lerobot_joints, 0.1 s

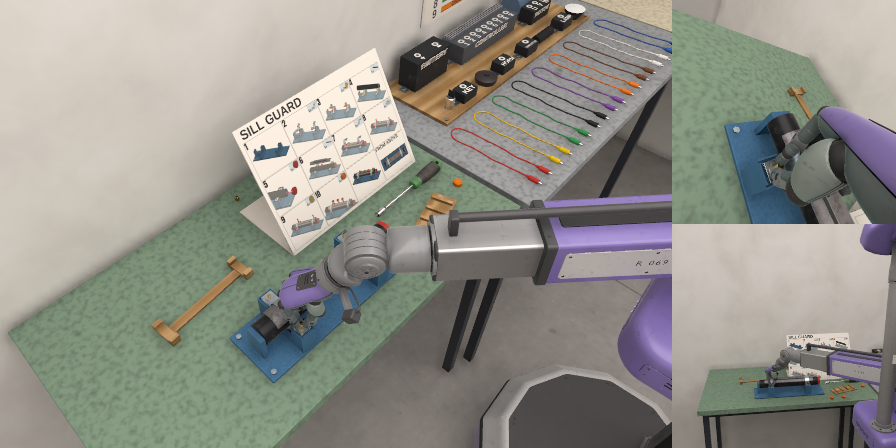R joints -41 86 134 -4 -50 7, 591 483 78, -1 0 -100, 81 58 0, 0, tips 14 41 121, 17 59 122, 7 32 70, -8 28 64, -17 31 56. Torso joints 668. Base. Camera 198 811 929, 45 -48 -75, -75 -66 -2
{"j1.pos": -41.3, "j2.pos": 86.4, "j3.pos": 133.6, "j4.pos": -4.0, "j5.pos": -49.8, "j6.pos": 7.3, "grip.pos": 0, "thumb_x.pos": 14.2, "thumb_y.pos": 40.7, "thumb_z.pos": 121.3, "index_x.pos": 16.6, "index_y.pos": 58.9, "index_z.pos": 121.7, "middle_x.pos": 6.7, "middle_y.pos": 32.5, "middle_z.pos": 70.1, "ring_x.pos": -8.1, "ring_y.pos": 28.4, "ring_z.pos": 64.3, "little_x.pos": -16.8, "little_y.pos": 30.9, "little_z.pos": 56.4, "t1.pos": 668.1, "forward.pos": 0.0, "left.pos": 0.0, "turn_left.pos": 0.0}

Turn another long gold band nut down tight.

{"j1.pos": -41.7, "j2.pos": 86.4, "j3.pos": 134.2, "j4.pos": -6.2, "j5.pos": -50.1, "j6.pos": 11.1, "grip.pos": 0, "thumb_x.pos": 23.4, "thumb_y.pos": 77.4, "thumb_z.pos": 97.7, "index_x.pos": 22.7, "index_y.pos": 24.1, "index_z.pos": 103.8, "middle_x.pos": 6.7, "middle_y.pos": 32.7, "middle_z.pos": 70.5, "ring_x.pos": -7.8, "ring_y.pos": 29.0, "ring_z.pos": 63.5, "little_x.pos": -16.3, "little_y.pos": 31.0, "little_z.pos": 57.3, "t1.pos": 668.1, "forward.pos": 0.1, "left.pos": 0.0, "turn_left.pos": 0.0}
